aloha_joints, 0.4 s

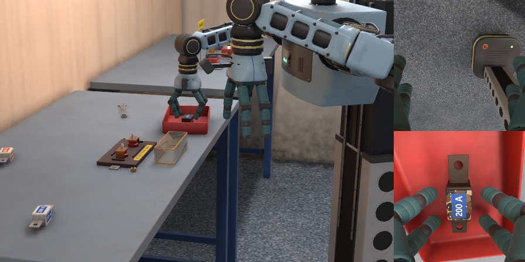R joints 104 113 -120 124 76 -79 -139, 290 -451 893, 0 0 -100, -89 45 0, 46, tips 19 -31 131, 19 31 131, -19 31 130, -19 -30 131. L joints 102 86 -80 121 -78 109 -53, 362 359 1106, 0 0 -100, 0 -100 0, 112, tips 19 66 131, 19 -66 131, -19 -66 131, -19 66 131. Torso joints 722. Base. Camera 741 1515 1466, -23 -93 -30, -97 24 0
[1.785, 1.503, -1.398, 2.107, -1.354, 1.894, -0.930, 1.00, 0.019, 0.066, 0.131, 0.019, -0.066, 0.131, -0.019, -0.066, 0.131, -0.019, 0.066, 0.131, 1.817, 1.965, -2.090, 2.169, 1.326, -1.382, -2.422, 0.41, 0.019, -0.031, 0.131, 0.019, 0.031, 0.131, -0.019, 0.031, 0.130, -0.019, -0.030, 0.131, 0.722, 0.000, 0.000, 0.000]

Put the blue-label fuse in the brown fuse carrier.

[1.785, 1.502, -1.398, 2.105, -1.354, 1.894, -0.931, 1.00, 0.019, 0.066, 0.131, 0.019, -0.066, 0.131, -0.019, -0.066, 0.131, -0.019, 0.066, 0.131, 1.868, 1.999, -1.944, 2.217, 1.414, -1.561, -2.431, 0.42, 0.019, -0.031, 0.131, 0.019, 0.031, 0.131, -0.019, 0.032, 0.130, -0.019, -0.031, 0.131, 0.722, 0.000, 0.000, 0.000]
